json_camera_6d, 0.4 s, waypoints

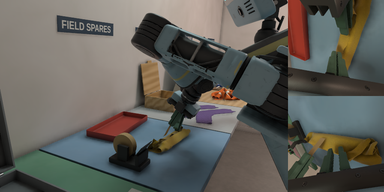R 143 136 1043, -35 85 -40, 35 52 78, 14. L 115 107 973, -43 78 46, 70 61 -37, 1. Base. Camera 1199, 4 -98 -21
{"right": {"position": [0.143, 0.136, 1.043], "rotation": [-0.868, -0.137, 0.477, 0.349, 0.515, 0.783], "gripper": 0.014}, "left": {"position": [0.115, 0.107, 0.973], "rotation": [0.566, -0.163, 0.808, 0.703, 0.607, -0.370], "gripper": 0.001}, "base": [0.000, 0.000, 0.000]}

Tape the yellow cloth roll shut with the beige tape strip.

{"right": {"position": [0.142, 0.135, 1.043], "rotation": [-0.868, -0.138, 0.477, 0.348, 0.515, 0.783], "gripper": 0.014}, "left": {"position": [0.119, 0.122, 0.972], "rotation": [0.565, -0.163, 0.809, 0.735, 0.544, -0.404], "gripper": 0.000}, "base": [0.000, 0.000, 0.000]}
